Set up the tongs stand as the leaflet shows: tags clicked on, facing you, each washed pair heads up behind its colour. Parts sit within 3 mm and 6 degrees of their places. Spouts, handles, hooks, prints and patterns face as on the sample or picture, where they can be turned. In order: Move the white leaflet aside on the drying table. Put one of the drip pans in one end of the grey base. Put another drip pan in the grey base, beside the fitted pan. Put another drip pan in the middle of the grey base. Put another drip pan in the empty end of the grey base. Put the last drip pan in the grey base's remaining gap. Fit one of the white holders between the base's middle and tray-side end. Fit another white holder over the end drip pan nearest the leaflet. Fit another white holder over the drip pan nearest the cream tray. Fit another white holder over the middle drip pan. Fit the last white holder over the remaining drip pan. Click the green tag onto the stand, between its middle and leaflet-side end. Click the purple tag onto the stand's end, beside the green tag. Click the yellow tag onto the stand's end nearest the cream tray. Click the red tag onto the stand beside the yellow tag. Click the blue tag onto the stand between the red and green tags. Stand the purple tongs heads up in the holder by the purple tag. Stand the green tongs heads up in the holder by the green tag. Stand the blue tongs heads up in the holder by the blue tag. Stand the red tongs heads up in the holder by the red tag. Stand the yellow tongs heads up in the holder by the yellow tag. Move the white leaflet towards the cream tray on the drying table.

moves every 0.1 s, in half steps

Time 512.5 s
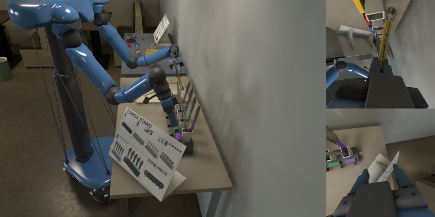C536 R518671455535591478505474403071e443666501 L531677587510538408596472499014e450682642

L504490467486488530500
L502492469488490530500
L501498476489492526500
L502504482492494517500
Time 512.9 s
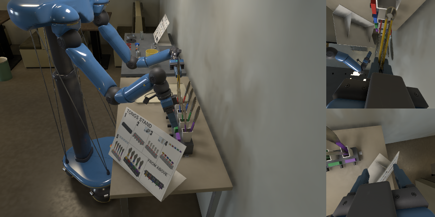C536 R518671455535591478505475403071e443666501 L532676580509531405600495508014e451682640

L501510490495496509500
L499512496
L500508500
hold
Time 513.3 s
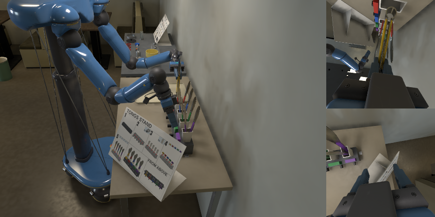C536 R518671455535591478505475403071e443666501 L532678578510530405600499510014e450682640

hold
hold
L500506500500500502500
L500512502
L500520502
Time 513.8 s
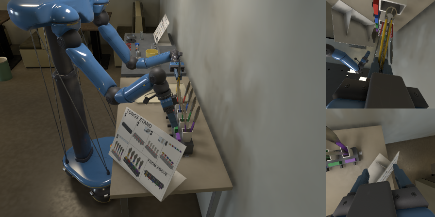C536 R518671455535591478505475403071e443666501 L532680579509530405600500510014e450682640

L500528502
L500538500498500502500
L500546500
L500552500500500502500
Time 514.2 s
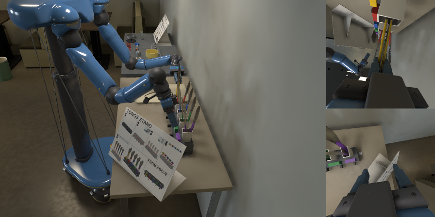C536 R518671455535591478505475403071e443666501 L533688579509529405600501510014e448683640

L500554500
L500554500500500502500
L500548500
L500538502
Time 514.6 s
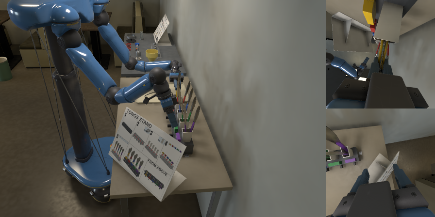C536 R518671455535591478505475403071e443666501 L533700579508529405600503510014e448683640

L500528502
L500520500
L500514500
L500512500500500502500
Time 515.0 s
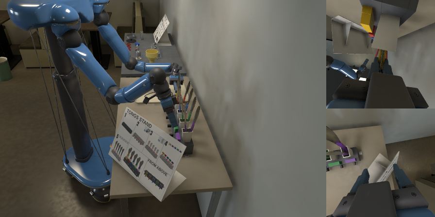C536 R518671455535591478505474403071e443666501 L533704579508529405600502510014e448683640

L500516500
hold
hold
hold
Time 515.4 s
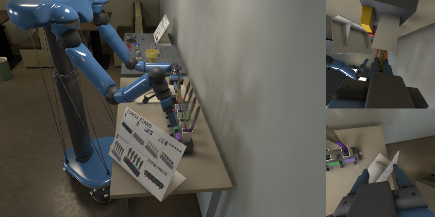C536 R518671455536591478505474403071e443666501 L533704579509529405599503510014e449683640

L498518498502500502540
L498518498502500502540
L498518498502500502540
L498518498502500502540
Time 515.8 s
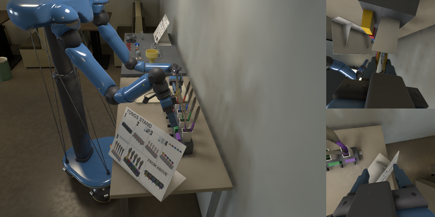C536 R518671455535591478505474403071e443666501 L533706579509529405599503510036e448683640

L502506498500500500540
L500500500500500500540
L498496500500500500533
hold
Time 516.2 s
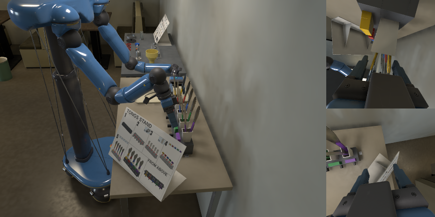C536 R518671455535591478505474403071e443666501 L533706579509529405599503510079e448683640

hold
hold
R497500496 L501498506
R490500487 L498496516
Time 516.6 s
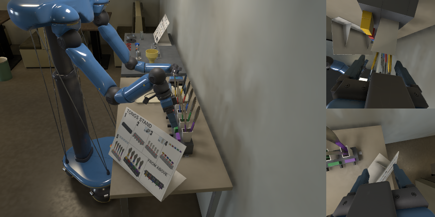C536 R518671454535591478505474403071e443666501 L533706580508529405599503510087e448683640

R478500473498500502500 L496490533
R464498456496500503500 L495482553
R454498442496500503500 L488472558501502496500
R451500434496502503500 L481460551504504485500
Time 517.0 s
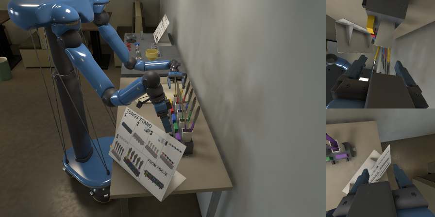C536 R510671443534591476506472404071e440666497 L531701591509530405600500509087e446684644

R453500438494502503500 L474448532507508477500
R461498449495500505500 L469444506508510471500
R471498462 L468442488508512469500
R483500476498502502500 L469444478510512466500
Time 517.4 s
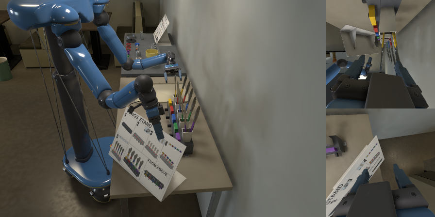C536 R502671433531591473506470405071e436665491 L524689591509534407597477501087e442687645

R490500489 L472446473510512466500
R496498497498500500500 L473448467510512466500
L473450461510514468500
R500500500 L472452455510514468500
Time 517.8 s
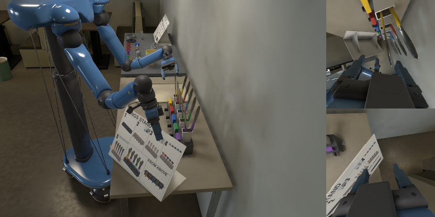C536 R501671432531591472506469405071e436666491 L518677584510540409588453489087e440688642

L475456449510512466500
L476460443510512468500
L478462438510514468500
L479464434510514468500
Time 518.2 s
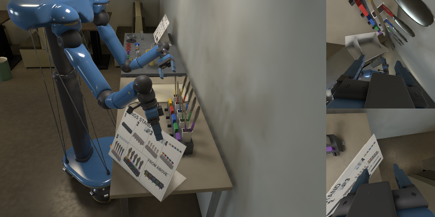C536 R501671432531591472506469405071e436666491 L513669570511544411572435476087e441687636

L481468430510514468500
L480472426510514468500
L482476422510514468500
L483480418512516468500
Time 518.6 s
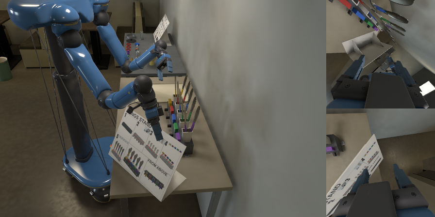C536 R501671432531591472506469405071e436666491 L509663553513549414551422463087e443685628

L485486415512516468500
L486488413510516470500
L486492411510516470500
L488496411512516470500
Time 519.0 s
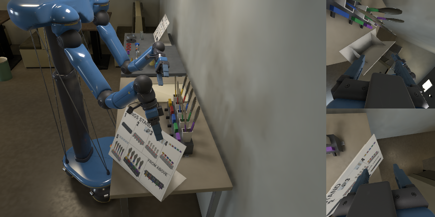C536 R501671432531591472506469405071e436666491 L506661533514553417526417451087e445681617

L488500411512516470500
L488504409512516470500
L490508409512516470500
L490510409512518470500
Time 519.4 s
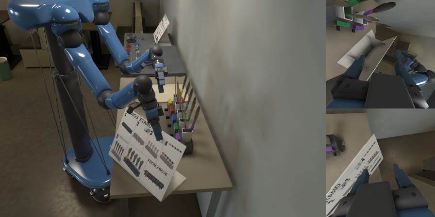C536 R501671432531591472506469405071e436666491 L504662513516558420499419441087e445675605

L490514411512518470500
L492518410512518470500
L493520414512518472500
L493522414512520472500
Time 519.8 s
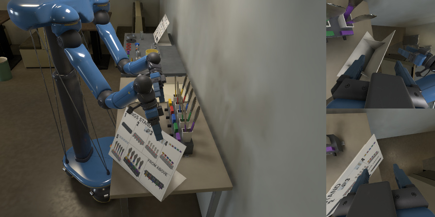C536 R501671432531591472506469405071e436666491 L502667493518562423473428436087e445668593

L493526418510520472500
L491528420510520472500
L492530426513520474500
L493530434511518476500
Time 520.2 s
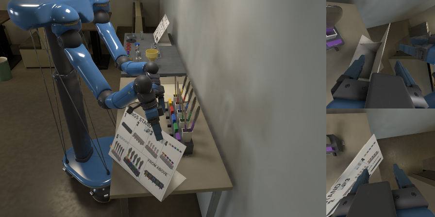C536 R501671432531591472506469405071e436666491 L500673475519565426449442436087e444658582

L493528448508516481500
L493526465506512487500
L495522480503506494500
L495514491
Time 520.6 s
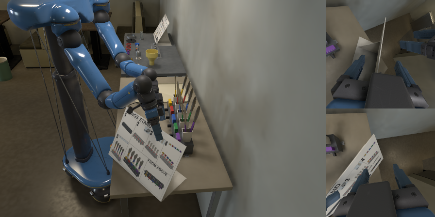C536 R501671432531591472506469405071e436666491 L498679468519566427439450438087e444650577

L496508497
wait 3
L500500500500500500460
L500500502500500500460
L500498502500500500460
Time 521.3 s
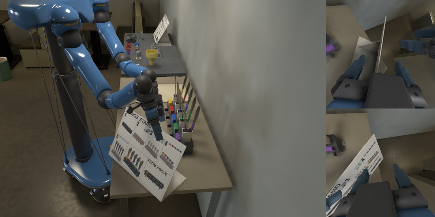C536 R501671432531591472506469405071e436666491 L498679467519566427440449438087e444650577

hold
hold
L500500500500500500465
hold
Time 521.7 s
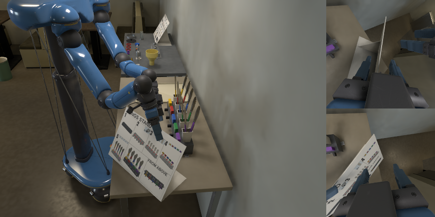C536 R501671432531591472506469405071e436666491 L498679467519566427440449438048e444650577

hold
hold
hold
L498502498
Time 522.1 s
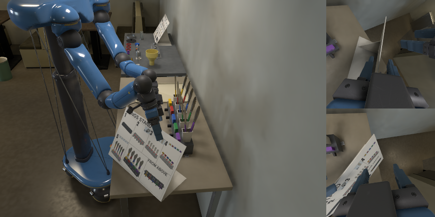C536 R501671432531591472506469405071e436666491 L498679467519566427440449438040e444650577

L496506499
L493514495
L491526491502500498500
L489532489
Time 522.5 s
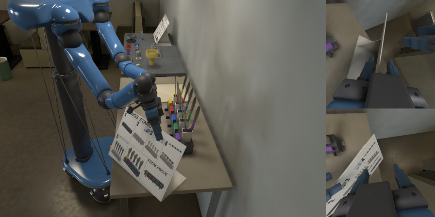C536 R501671432531591472506469405071e436666491 L497684466520566428439450438040e443650576

L486532488
L488528487
L491522491
L493516495
